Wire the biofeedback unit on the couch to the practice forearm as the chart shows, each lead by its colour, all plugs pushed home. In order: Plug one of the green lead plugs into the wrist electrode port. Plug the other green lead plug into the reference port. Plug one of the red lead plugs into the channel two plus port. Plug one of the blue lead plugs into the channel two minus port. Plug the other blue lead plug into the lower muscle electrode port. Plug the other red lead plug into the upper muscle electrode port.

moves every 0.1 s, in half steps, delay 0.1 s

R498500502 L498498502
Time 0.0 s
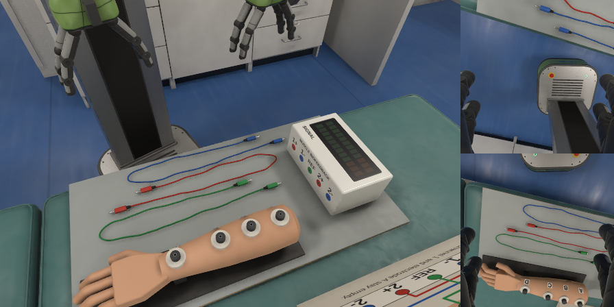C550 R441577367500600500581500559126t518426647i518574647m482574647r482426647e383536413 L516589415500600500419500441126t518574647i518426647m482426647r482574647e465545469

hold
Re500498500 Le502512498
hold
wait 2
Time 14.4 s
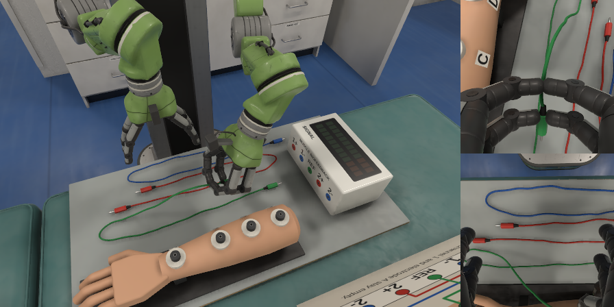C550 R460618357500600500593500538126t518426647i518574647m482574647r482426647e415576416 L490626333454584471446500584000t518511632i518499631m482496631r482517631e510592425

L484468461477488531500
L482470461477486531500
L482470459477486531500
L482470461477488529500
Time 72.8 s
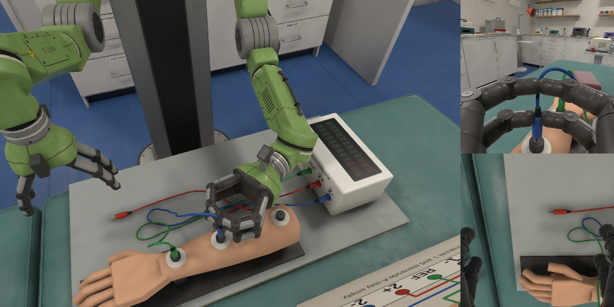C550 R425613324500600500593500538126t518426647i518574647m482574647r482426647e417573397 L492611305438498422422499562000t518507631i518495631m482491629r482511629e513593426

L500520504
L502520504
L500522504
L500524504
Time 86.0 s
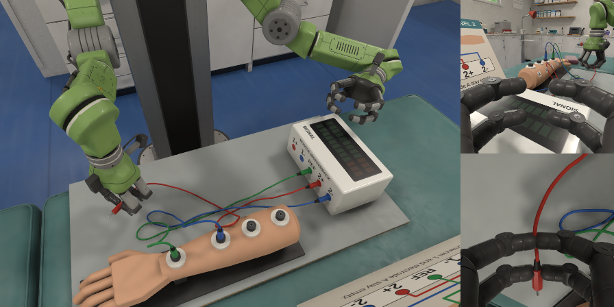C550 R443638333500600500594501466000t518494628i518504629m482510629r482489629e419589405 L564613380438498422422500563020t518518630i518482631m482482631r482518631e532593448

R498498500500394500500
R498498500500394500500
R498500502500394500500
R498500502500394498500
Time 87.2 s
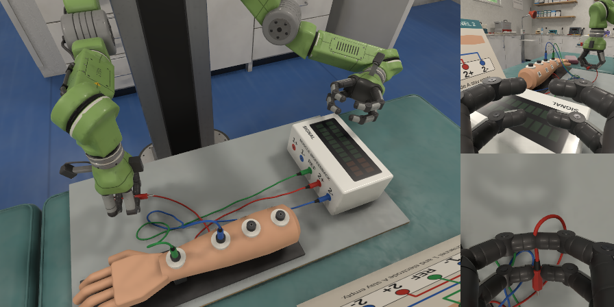C550 R443638333499600500474500596000t518494628i518504629m482510629r482489629e418581406 L564613380438498422422500562020t518518630i518482631m482482631r482518631e532593448

R518488497494450508500
R534480495487474518500
R548472490479486525500
R554470490477488527500
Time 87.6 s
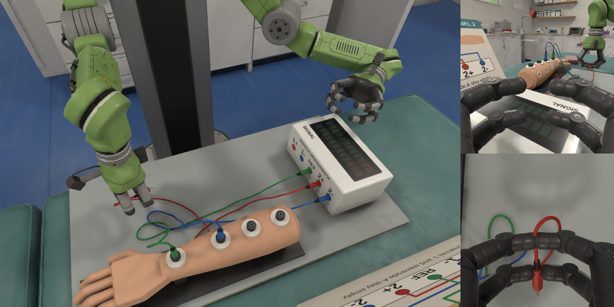C550 R447635332492599493437500578000t518494628i518504629m482510629r482489629e420579406 L564613380438498422422500562020t518518630i518482631m482482631r482518631e532593448

R557468488477486527500
R557468488475486527500
R555468488473486527500
R554470490473486525500
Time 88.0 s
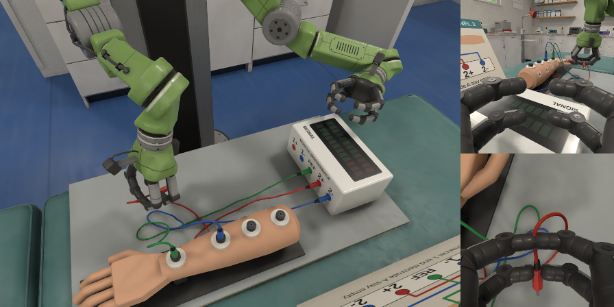C550 R459628329474593474430500571000t518494628i518504629m482510629r482489629e427578404 L564613380438498422422500562020t518518630i518482631m482482631r482518631e532593448

R554470490473486525500
R555470488473486525500
R555470488471484523500
R555470488471484523500
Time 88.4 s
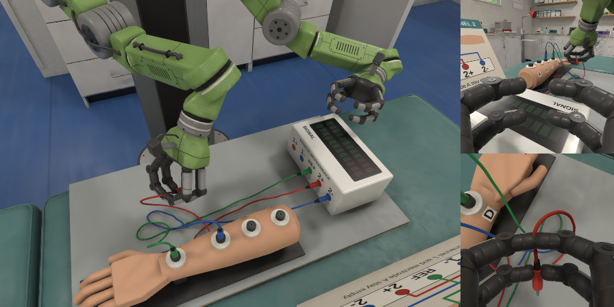C550 R470622326462580454423500564000t518494628i518504629m482510629r482489629e434577402 L564613380438498422422500562020t518518630i518482631m482482631r482518631e532593448

R555470488471486523500e540484498 Le500502500
R553470488469486521500
R553470488469484519500
R552472490469484519500
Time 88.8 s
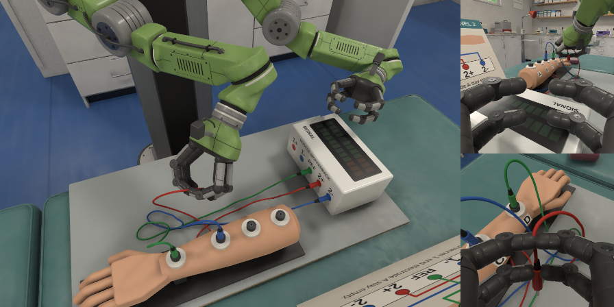C550 R482615323456561434417500555000t518494628i518504629m482510629r482489629e443575402 L564613380438498422422500562020t518518630i518482631m482482631r482518631e531593448

R552472490467486519500
R553472488467486519500
R553472486467484517500
R551472486467484517500
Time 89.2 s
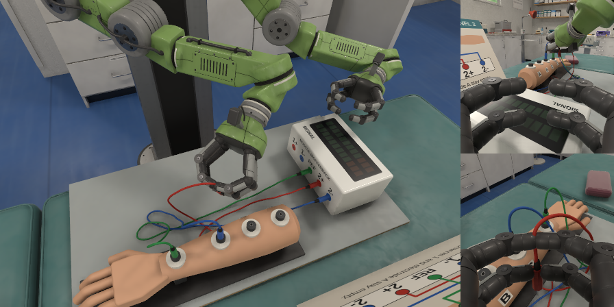C550 R494609320457538418411500546000t518494628i518504629m482510629r482489629e451575402 L564613380438498422422500562020t518518630i518482631m482482631r482518631e531593448

R549474486465484515500
R545478482465484515500
R539488478469486513500
R529496475474488511500
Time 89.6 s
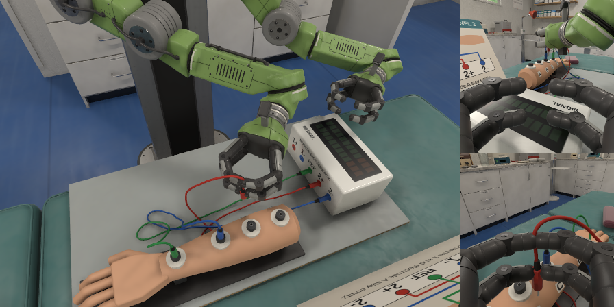C550 R504603316464512408407500537000t518494628i518504629m482510629r482489629e458576401 L564613380438498422422500562020t518518630i518482631m482482631r482518631e531593448

R515500485484492505500
hold
hold
R496498502500498500500
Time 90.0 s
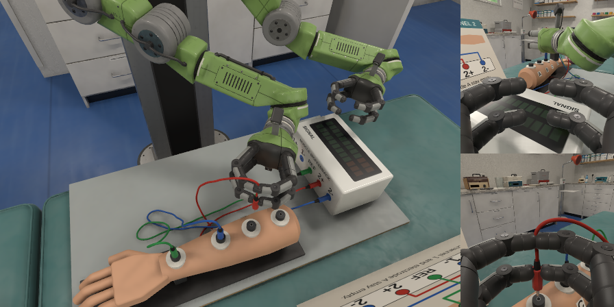C550 R508603313467502406406500533000t518494628i518504629m482510629r482489629e460577399 L564613380438498422422500562020t518518630i518482631m482482631r482518631e531593448

hold
hold
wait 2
R496500500
R494498500
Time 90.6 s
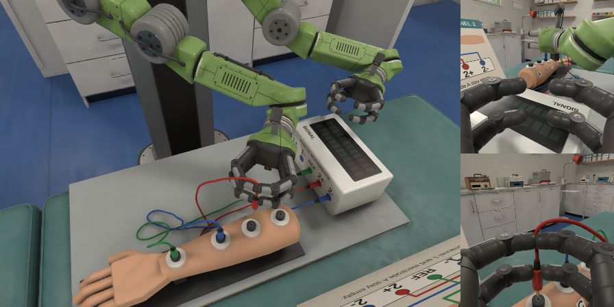C550 R508603313468502405405500532000t518494628i518504629m482510629r482489629e459577400 L564613380438498422422500562020t518518630i518482631m482482631r482518631e531593448

hold
hold
hold
R494508492498500500500e502514496 Le498512500
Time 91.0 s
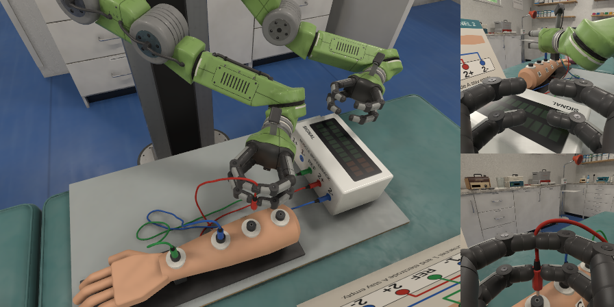C550 R507603313468502405405500532000t518494628i518504629m482510629r482489629e459577400 L564613380438498422422500562020t518518630i518482631m482482631r482518631e531593448

R493516486496500502500
R492512488
hold
hold
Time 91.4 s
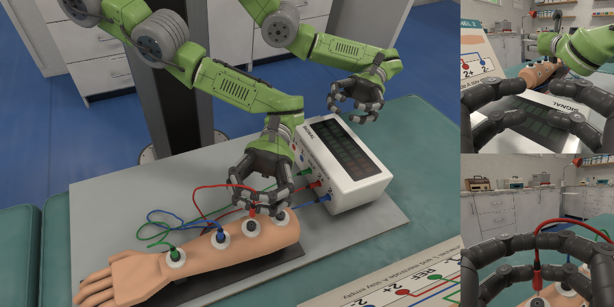C550 R507605311468500405405500532000t518494628i518504629m482510629r482489629e459579398 L564613380438498422422500562020t518518630i518482631m482482631r482518631e531595448

hold
hold
hold
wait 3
R500506500498500500500
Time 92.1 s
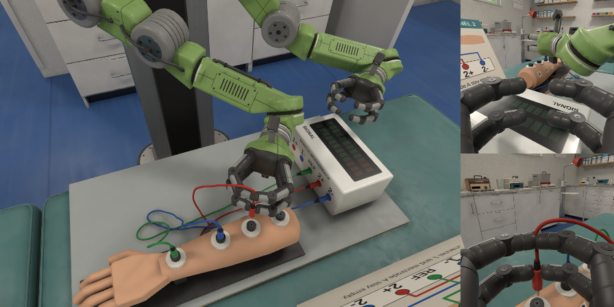C550 R507605311468500405405500532000t518494628i518504629m482510629r482489629e459579398 L564613380438498422422500562020t518518630i518482631m482482631r482518631e531595448

R500512498496500500500
R500514498496500500500
R498512500
R498510502
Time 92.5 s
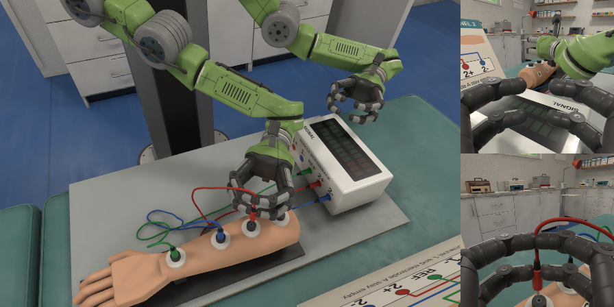C550 R507608310468498405405500532000t518494628i518504629m482510629r482489629e461580398 L564613380438498422422500562020t518518630i518482631m482482631r482518631e531595448

R498506502
R498506502
R496508502
R498508500
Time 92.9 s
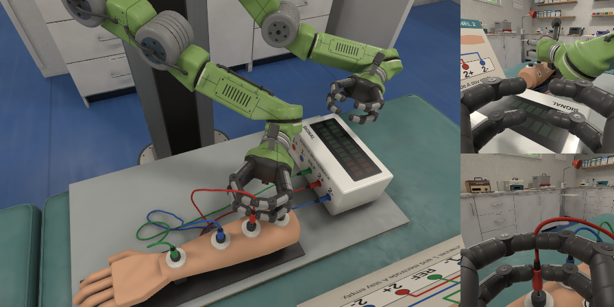C550 R507610311468497405405500532000t518494628i518504629m482510629r482489629e462580397 L564613380438498422422500562020t518518630i518482631m482482631r482518631e531595448

R498508500
R498506502
hold
hold
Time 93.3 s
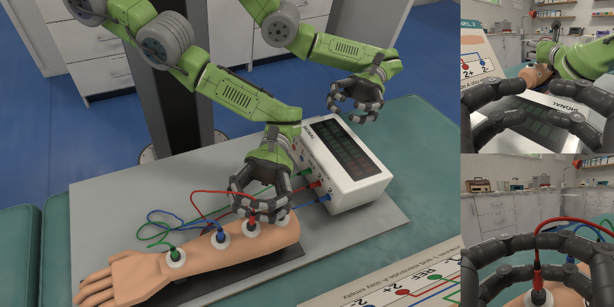C550 R507611311468497405405500532000t518494628i518504629m482510629r482489629e462580397 L564613380438498422422500562020t518518630i518482631m482482631r482518631e531595448

R496504500
R496506500
R496510502
R498510502
